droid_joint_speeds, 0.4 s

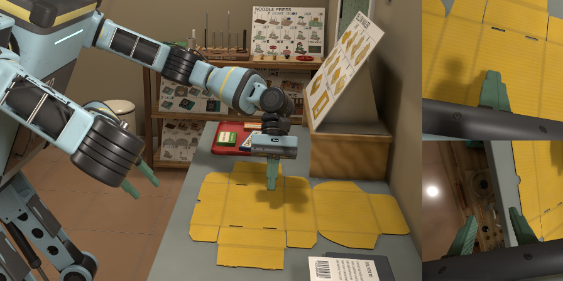R joints 94 24 -116 138 16 -92 29, 329 -49 57, 57 20 -80, 82 1 58, 50. L joints 90 9 -72 46 97 -66 -65, 626 4 54, -3 -59 -81, -100 1 3, 0. Torso joints 427. Base. Camera 608 -1147 610, -10 93 -36, 99 11 1

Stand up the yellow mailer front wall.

[0.00, 0.00, 0.00, 0.00, 0.00, 0.00, 0.00, 0.55, -0.05, -0.04, 0.01, -0.09, -0.01, 0.03, -0.08, 1.00, 0.000, 0.000, 0.000, 0.000]
